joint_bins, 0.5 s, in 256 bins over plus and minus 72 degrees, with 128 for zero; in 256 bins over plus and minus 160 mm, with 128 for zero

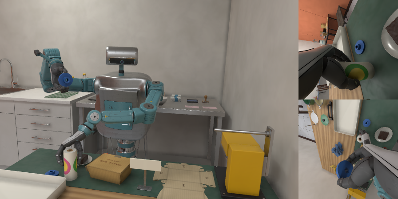R joints 105 23 -55 75 -92 73 -12, 658 -26 436, 50 87 2, 10 -4 -99, 52, tips 15 15 124, 21 81 125, 5 81 126. L joints 83 10 -77 67 46 -52 -8, 685 6 72, 42 24 -87, -50 87 0, 52, tips 15 -13 124, 21 -81 126, 4 -81 125. Torso joints 236. Base. Camera 1479 579 545, -95 -26 -19, -27 96 3

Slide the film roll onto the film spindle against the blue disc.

128 128 128 128 128 128 128 97 128 128 128 128 128 128 128 128 128 128 128 128 128 128 128 128 86 129 114 125 128 137 126 128 131 127 128 128 128 128
